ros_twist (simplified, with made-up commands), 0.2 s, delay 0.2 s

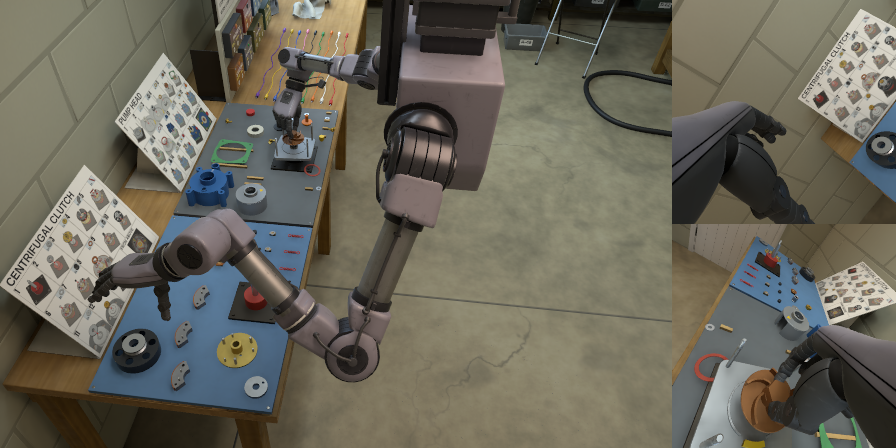R 423 -547 112, 0 0 -100, 34 94 0, 9, tips 14 30 124, 22 63 125, 5 45 63, -12 43 56, -28 40 51. L 522 387 388, 26 20 -94, -95 24 -21, 96, tips 15 12 123, 26 -105 124, 5 -106 125, -16 -106 122, -40 -102 103. Base. Camera 83 973 1213, 9 -71 -70, -99 -13 0

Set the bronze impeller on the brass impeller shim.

right_twist: {linear: {x: 0.001, y: 0.000, z: -0.019}, angular: {x: 0.00, y: 0.00, z: 0.00}}
right_gripper: {position: 0.000}
right_thumb: {thumb_x: 0.002, thumb_y: -0.003, thumb_z: 0.005}
right_index: {index_x: -0.005, index_y: -0.004, index_z: -0.001}
right_middle: {middle_x: 0.000, middle_y: 0.000, middle_z: 0.000}
right_ring: {ring_x: 0.000, ring_y: 0.000, ring_z: 0.000}
right_little: {little_x: -0.001, little_y: 0.005, little_z: 0.000}
left_twist: {linear: {x: 0.000, y: 0.000, z: 0.000}, angular: {x: 0.00, y: 0.00, z: 0.00}}
left_gripper: {position: 0.096}
left_thumb: {thumb_x: 0.000, thumb_y: 0.000, thumb_z: 0.000}
left_index: {index_x: 0.000, index_y: 0.000, index_z: 0.000}
left_middle: {middle_x: 0.000, middle_y: 0.000, middle_z: 0.000}
left_ring: {ring_x: 0.000, ring_y: 0.000, ring_z: 0.000}
left_little: {little_x: 0.000, little_y: 0.000, little_z: 0.000}
cmd_vel: {linear: {x: 0.000, y: 0.000}, angular: {z: 0.00}}
